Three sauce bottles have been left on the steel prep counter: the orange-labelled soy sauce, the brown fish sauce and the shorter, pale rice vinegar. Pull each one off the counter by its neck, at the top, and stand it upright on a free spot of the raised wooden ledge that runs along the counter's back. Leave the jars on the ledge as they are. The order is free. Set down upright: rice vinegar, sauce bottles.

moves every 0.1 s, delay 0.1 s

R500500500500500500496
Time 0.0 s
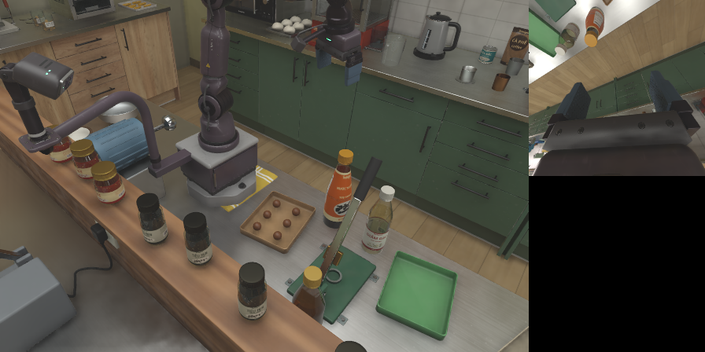C539 R542595466513599512449496586094e469556494

R500502500499497499500
R499506500497493498492
R498511499494487496500
R497516499491480493496
R497520498488475492500
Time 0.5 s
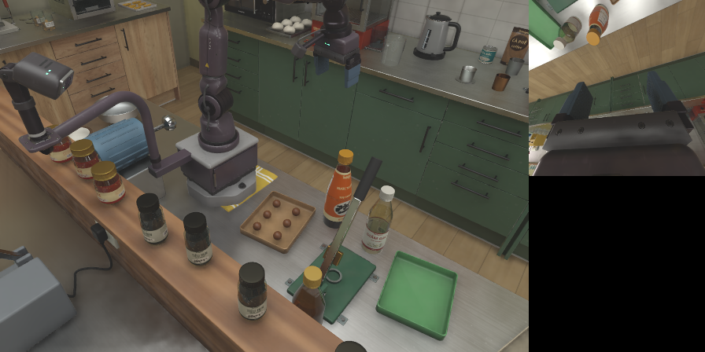C539 R541599466516598507437504577082e467556495

R496522498486472493496
R496522498485471494500
R496522499484471494496
R497523498483471495500
R497523498483471496500
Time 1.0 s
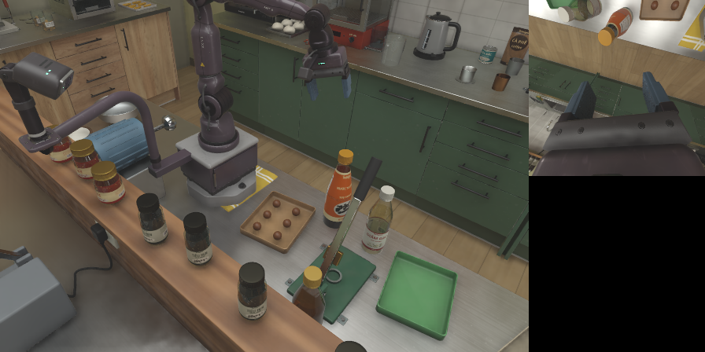C539 R539611465528596492409529531074e458556499

R497523498482471497500
R497523497481472498500
R499523497480473499500
R500523496479473500497
R501522495479473501500
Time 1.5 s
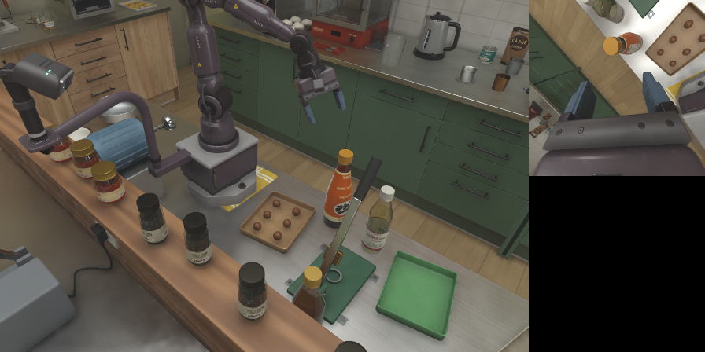C539 R538624464539589476410532469074e453556501

R503521494478474501500
R506520493478476502500
R508518492480479503500
R509515493485484502500
R509513493489489501500
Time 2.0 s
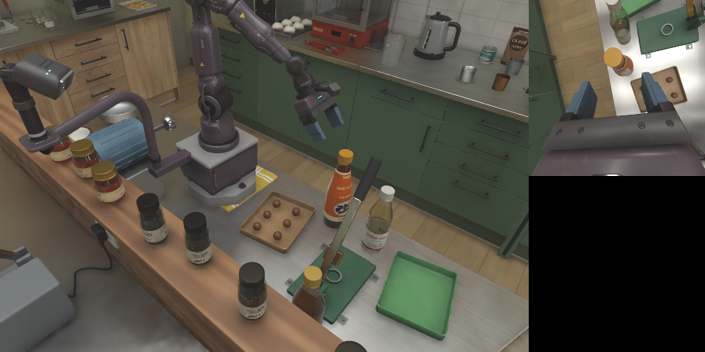C539 R541635460549579464434507426071e457556500

R507510494494494501500
R505506496
R503502499499500500500
hold
hold
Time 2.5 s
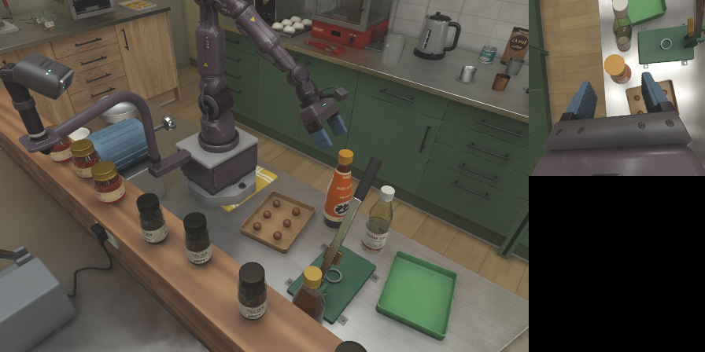C539 R544638458551577461440500420071e463556498

hold
R504505497
R509510494
R514515491499500499500
R516518489499500498500
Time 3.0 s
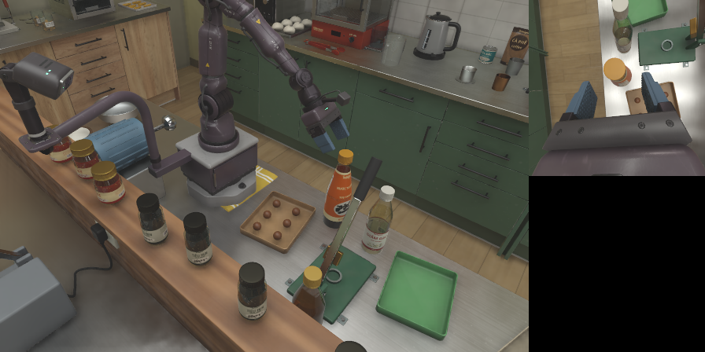C539 R547641456551576461440500420071e467556496

R517519490499500498500
R516519490
R514515491499500499482
R510511493
R506506496500500499500
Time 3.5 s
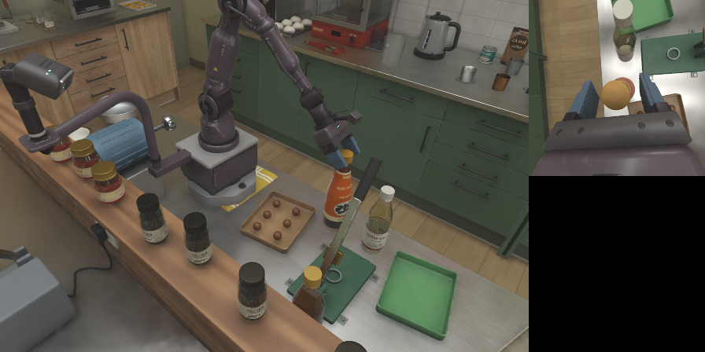C539 R555651450553575460440500420055e480559487

hold
hold
hold
R500500500500500500460
R500500500500500500460
R500500500500500500460
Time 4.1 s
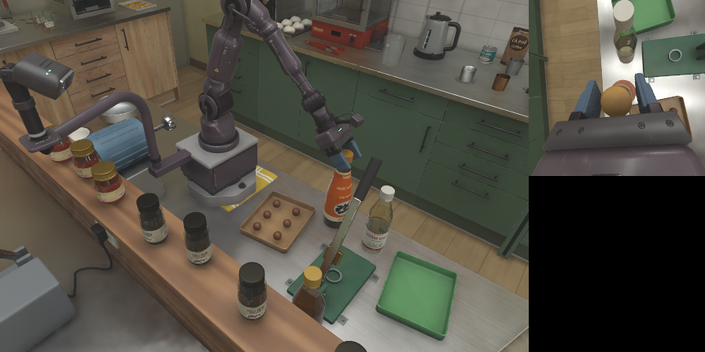C539 R556652450553574460439500420047e482559485

R500500500500500500490
R500498500500500500490
R500492499500500500490
R500484499
R500475499
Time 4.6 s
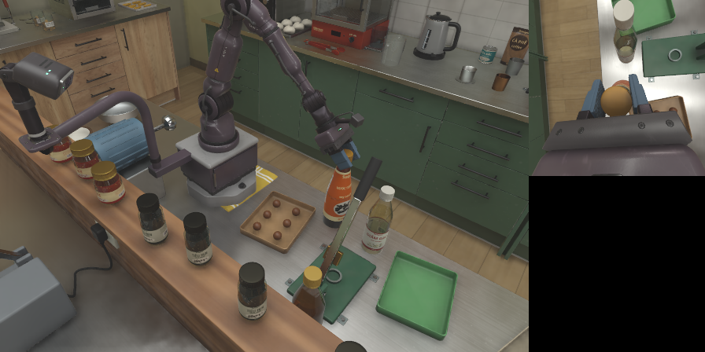C539 R555651450553575460439500420037e482559486

R498469500
R497466499
R496466497
R496470497
R495478498
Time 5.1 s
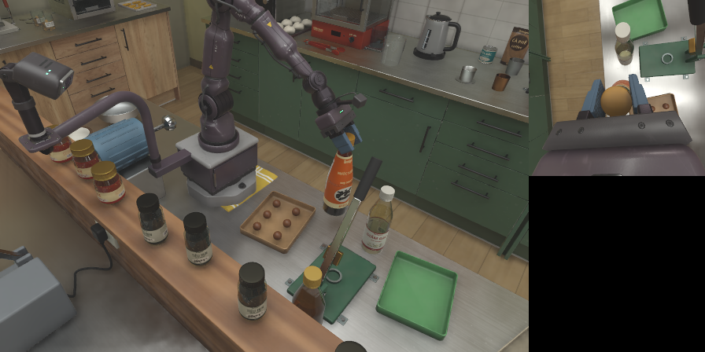C539 R554637449553575460439500421037e472557492

R497486499
hold
hold
hold
hold
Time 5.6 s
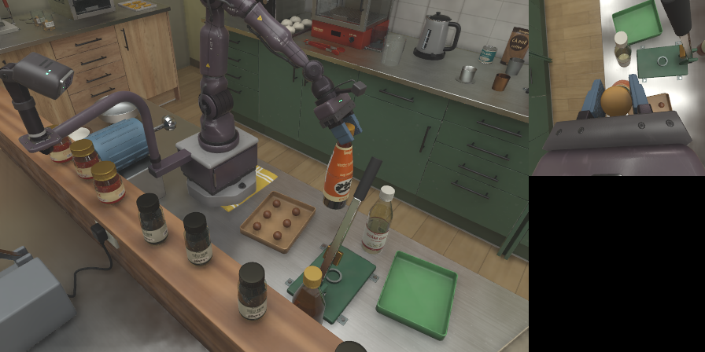C539 R553631449553574460440500420037e468556495

R499498500
R496493498
R492487496500502500500
R484481492499507500500
R476478488499512500500
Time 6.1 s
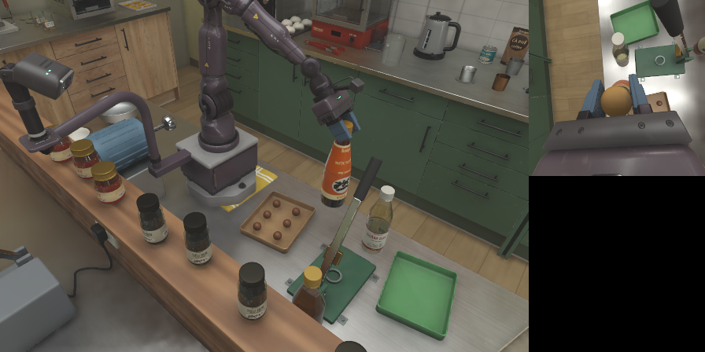C539 R550627447552575459438500422037e466556496

R467477483500516500500
R461476480500518500500
R457476479499519500500
R456477479499519499500
R455478479500520499500
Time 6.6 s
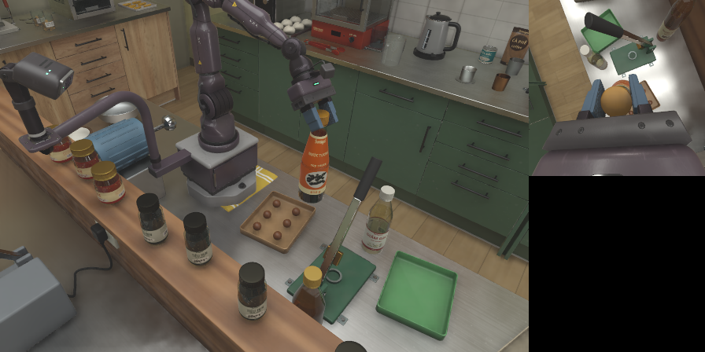C539 R531615438536575444417499445037e456557506

R455479479500520500500
R455480479499520500500
R454481479499520500500
R454481480500520500500
R453481480500520500500
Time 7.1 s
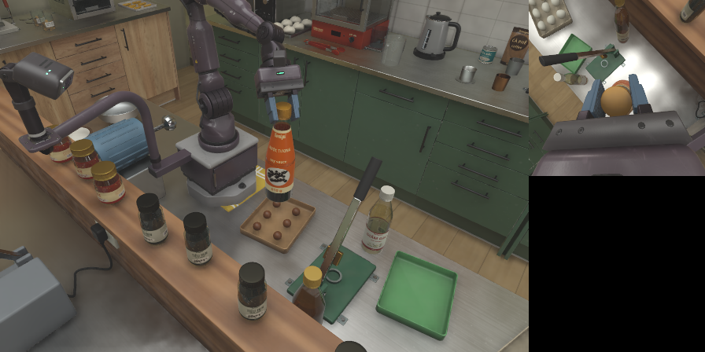C539 R506605427514575435402500479037e450559515

R453482480499519500500
R453482480499519500500
R453483481500520499500
R453483481500520500500
R454484481499519500500
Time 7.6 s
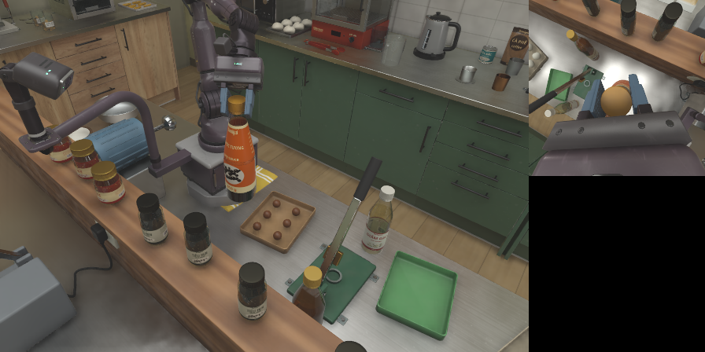C539 R480596417490575434401500515037e452559517

R453484481499519500500
R453485481500519500500
R454485481500520500500
R454486480499520500500
R454487480499519500500
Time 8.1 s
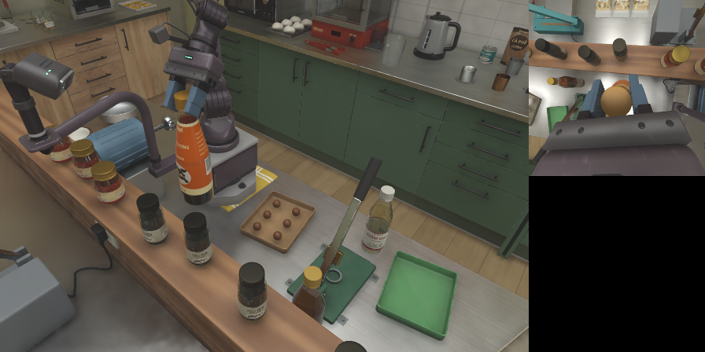C539 R454589407467574442413500550037e457557511

R454490480500519500500
R456493480500518500500
R462499482500514500500
R470505485500510500500
R481511489500505500500
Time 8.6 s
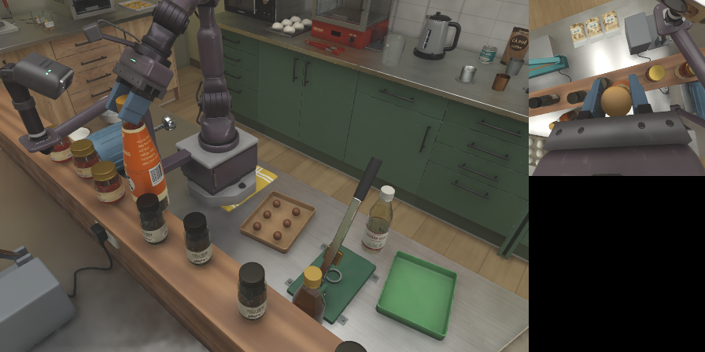C539 R431587397450574455433500574037e461556495

R490514494500502500500
R497511498500501500500
R500506500
R501502501
hold
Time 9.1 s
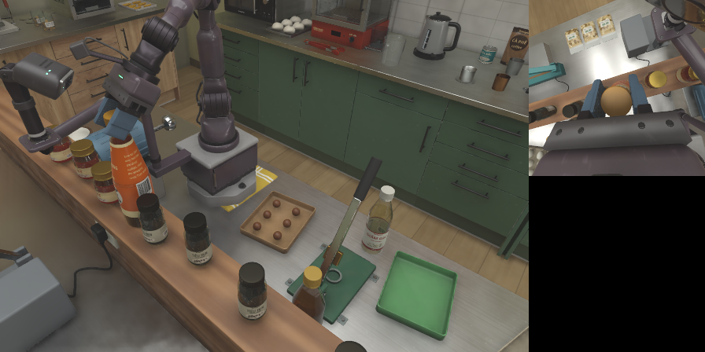C539 R426592395448574457436500577037e462556490

hold
hold
R500498500500500500500
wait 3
R500500500500500500523
hold
hold
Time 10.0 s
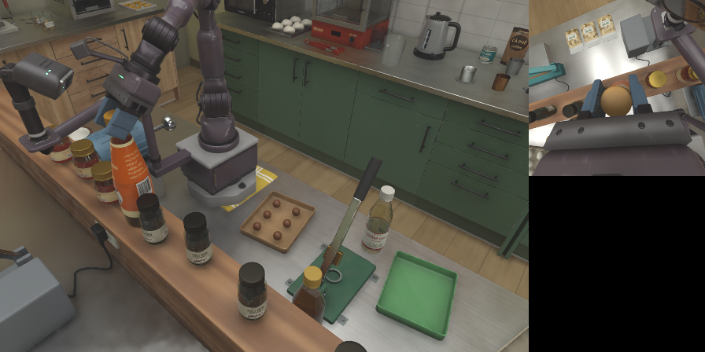C539 R427592395448574457436500577041e461556490

hold
R502500502500500500512
R508500507
R518500513501499500500
R530500520501497500500
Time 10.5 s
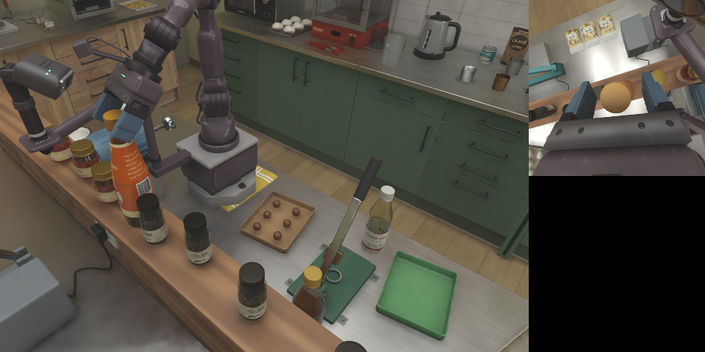C539 R428592396448574457436500577072e461556492

R538501525500496500500
R545505527500493499500
R548509526501491499500
R550512524501489500500
R551515521501488500500
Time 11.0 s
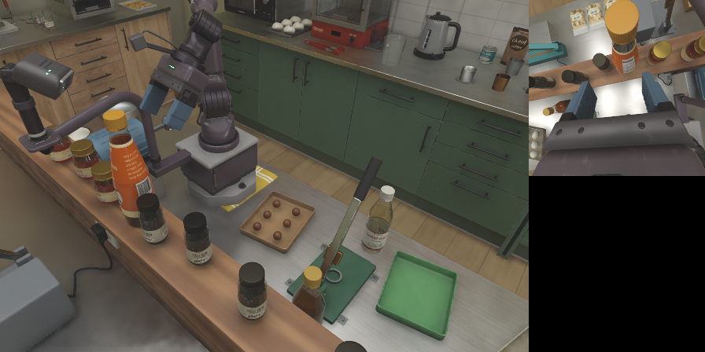C539 R449594409453574452428500570072e459556506

R551517520501487500500
R551518519501487499500
R551519518501488499500
R551520517501488499500
R551520516501487500500
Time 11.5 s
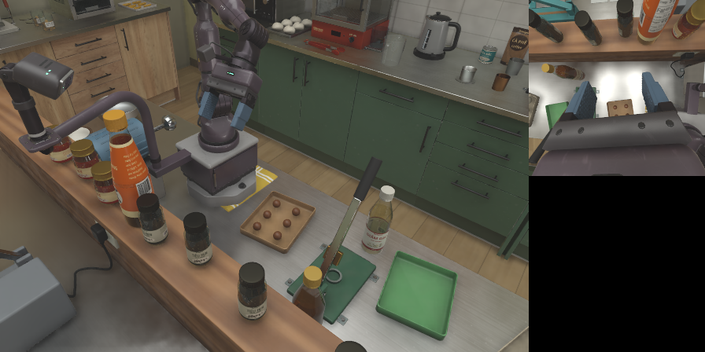C539 R477602419465575443414499552072e457557511

R552520516501487500500
R552520516501488499500
R551521515501488499500
R551521514500487499500
R551521514500487500500
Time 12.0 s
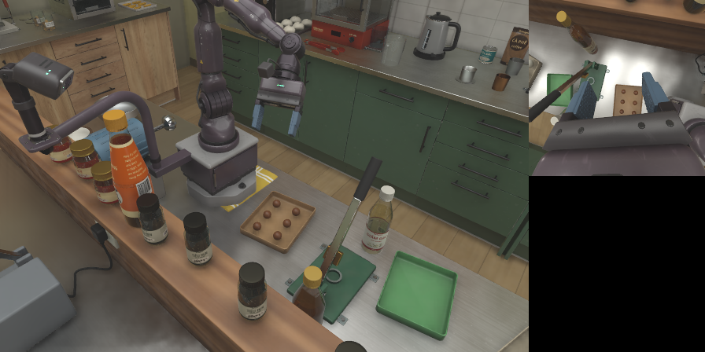C539 R505613427479575438405499531072e460556505

R552521514501487500500
R552522514501487499500
R551522513501487499500
R551522513500487500500
R551522512500487500500
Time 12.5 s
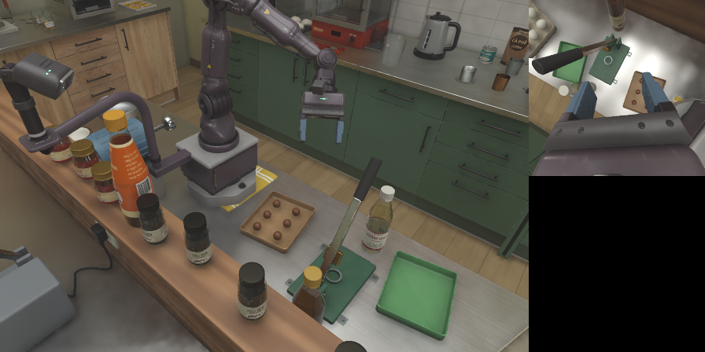C539 R533625434495576435400499507072e472557491

R551523511501488499500
R551524509501488499500
R550525507500487500500
R546527502500488500500
R537526497500490499500
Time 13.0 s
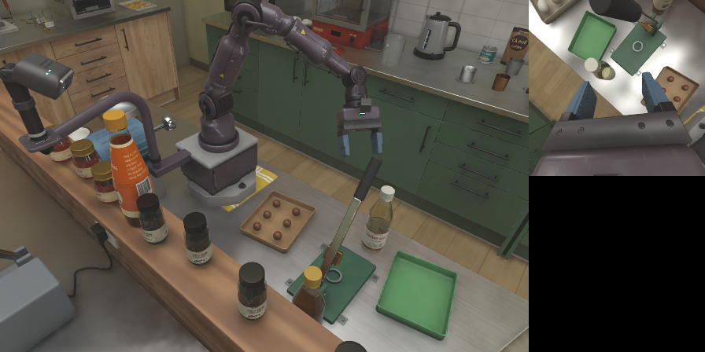C539 R561638439510577437401499484072e490564477

R524521492500493499500
R514514490500496500500
R506508492
R502504495
hold
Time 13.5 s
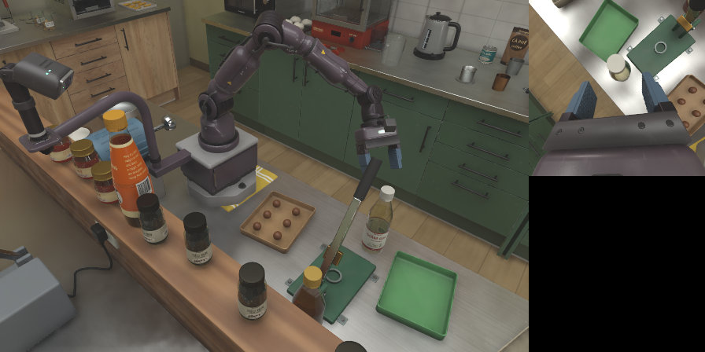C539 R573648437517577438404500473072e501572472

hold
hold
hold
R501502497498500499500
R502504494495500498500
R502507491491500497500
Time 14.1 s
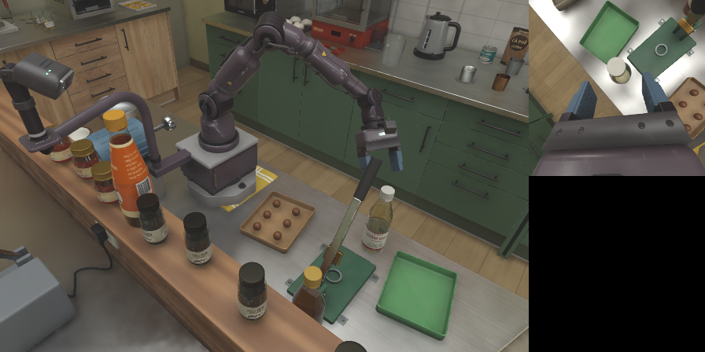C539 R573649435518575437404500473072e501572471

R503509489488500496500
R504511486485500496500e514511500
R505512485484500496500
R505511485484500495500
R505510485484500495500
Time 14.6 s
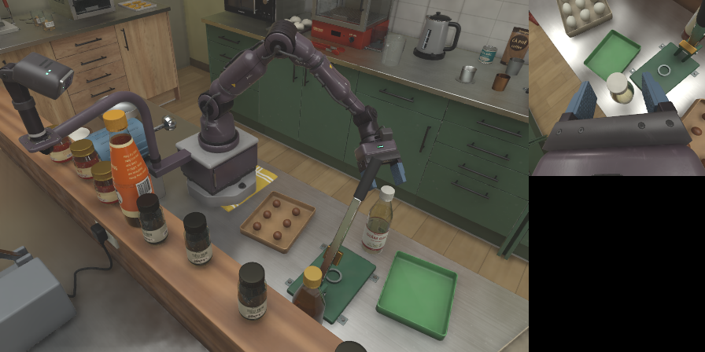C539 R575654428522556420404500473072e507576472

R504509487487500496500
R504508489490499497478
R503507490494499498500
R502507493497500499500
R501504496
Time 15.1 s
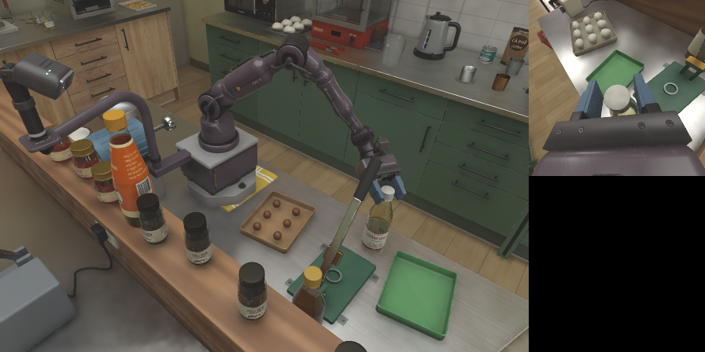C539 R577659422525538411404500473050e515584471

hold
R500500500
R499500500500500500460
R500500500500500500460
R500500500500500500460
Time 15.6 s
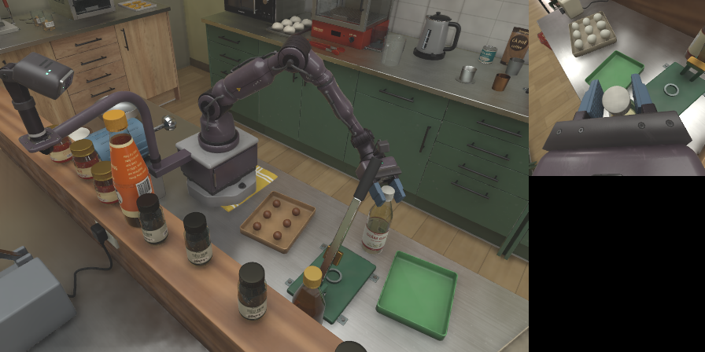C539 R577660421525538411404500473034e516585471

R500500500500500500490
R500499500500500500490
R500494500500500500490
R500487500
R501476499
R502468499
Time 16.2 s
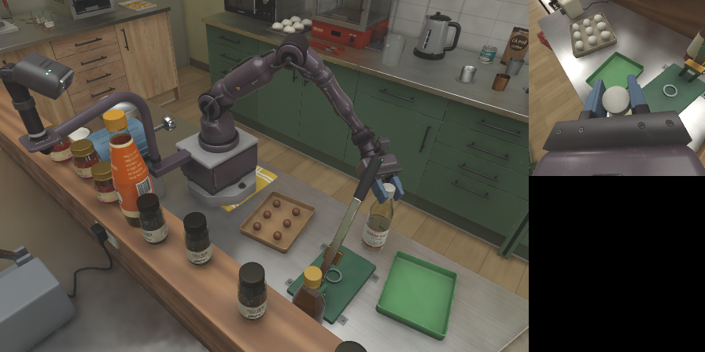C539 R577656421525538411404500473033e515584471

R503463499
R504463498
R504471497
R504481498
R502490499
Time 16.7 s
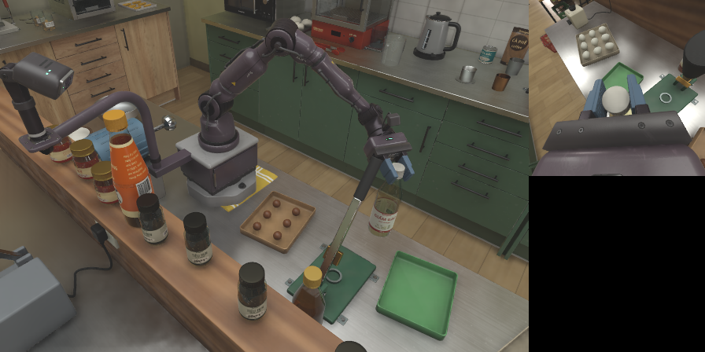C539 R579640420525538411404499473033e508576474

hold
R500499500
hold
R500498500
R502493499
R504485498
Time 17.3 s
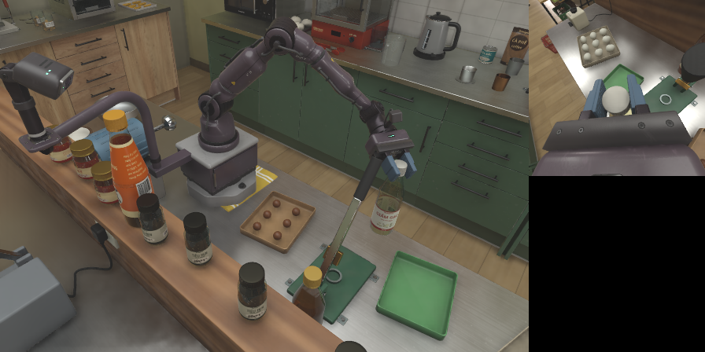C539 R579638420525538411404500473033e507575474

R506475496
R507467493
R507458489
R506452484
R501451476
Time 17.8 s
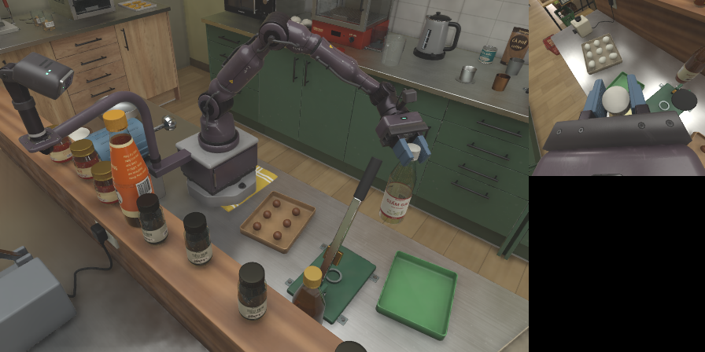C539 R582622416525538411404499473033e504573475

R495454470
R489460464499500499500
R484465461
R479471458
R475475458e485498485
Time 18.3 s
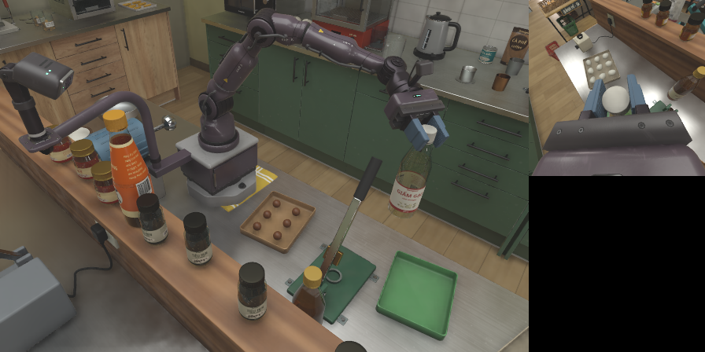C539 R577600397525537411404500473033e498570472

R472480458
R470483458
R468485458
R466487458500501500500
R465490459
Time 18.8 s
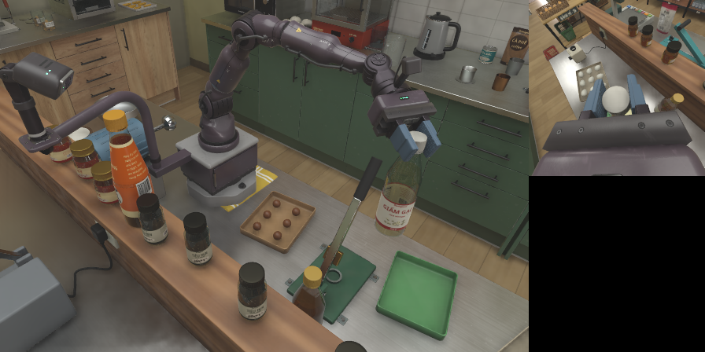C539 R560590374525537411404500473033e490569464

R464492459
R463494459
R463496460
R463498461
R462499461
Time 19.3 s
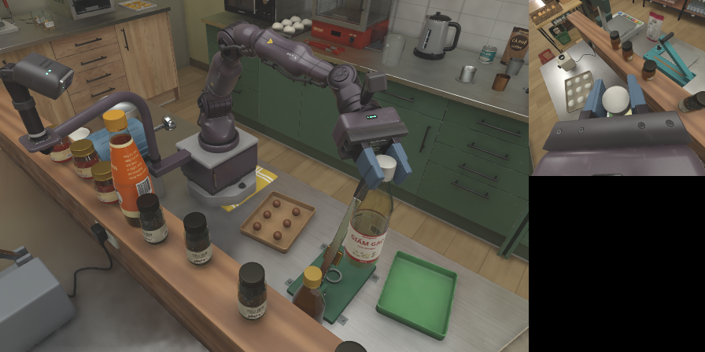C539 R540588352524537411403500474033e482572456

R462501461
R462503462e483520473
R462506463
R462509464
R468513469
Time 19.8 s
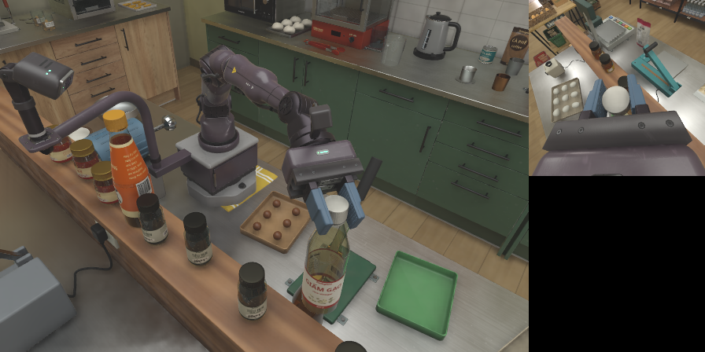C539 R519590332524537411403500474033e473581442

R474517475
R484518484
R492516492
R497511498
R499507500
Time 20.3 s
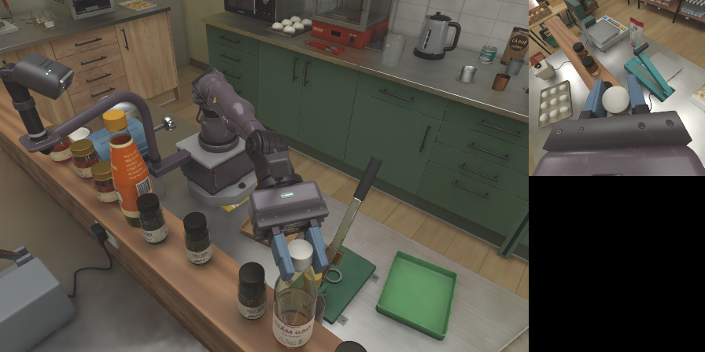C539 R509599322524537410403500474033e469590435

hold
hold
R500499500500500500500
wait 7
R500499500500500500527
R500500500
hold
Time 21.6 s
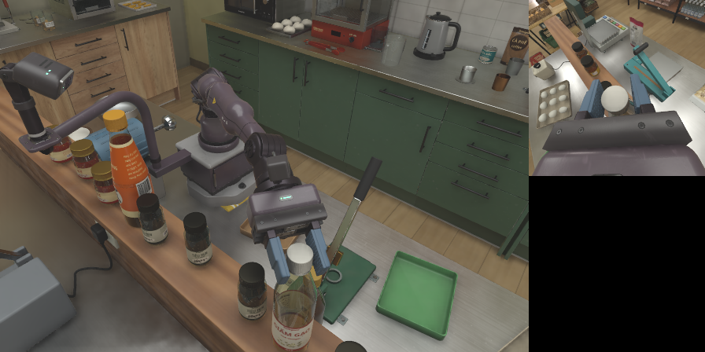C539 R509599322524537410403500474052e469590435

hold
R500501500500500500512
R499501504
R497500512501501500500
R496498523502502500500
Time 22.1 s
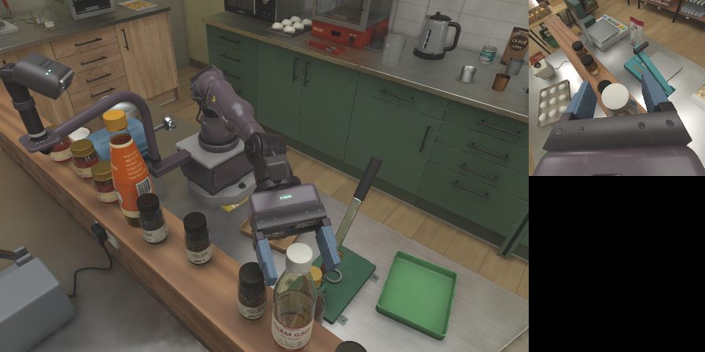C539 R509600323524537410403500474072e468589435

R494498534503504500500
R496502540505507500500
R501509542508511499500
R506515538510513499500
R510519532510514499500
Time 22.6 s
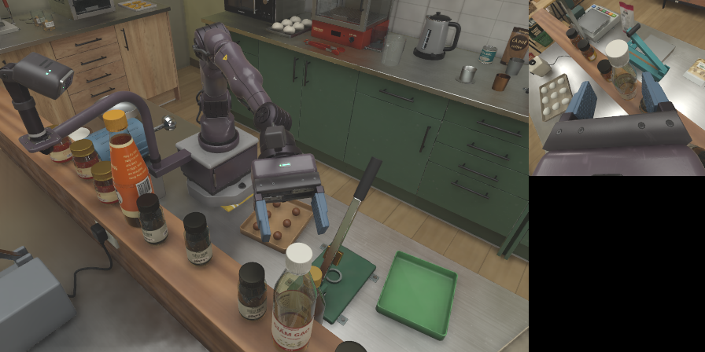C539 R508602343513545412401503487072e470572452

R514522527510515499500
R516523524511515499500
R517523522511515498500
R517524521511515498500
R517525520511515499500e515511492
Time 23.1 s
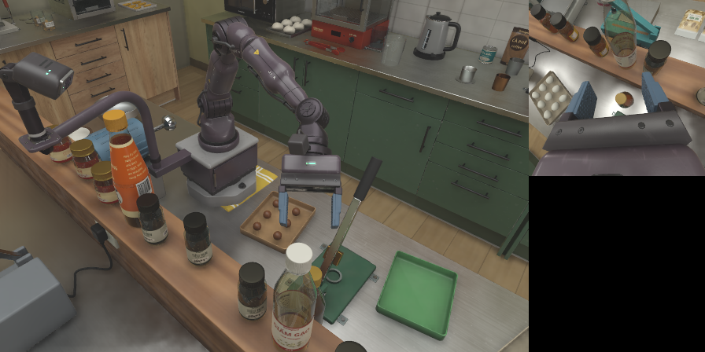C539 R516613356492561421401506516072e479570457

R518525518510515499500
R518527517510514499500
R516528515511514498500
R512528510510514498500
R508529505509513499500
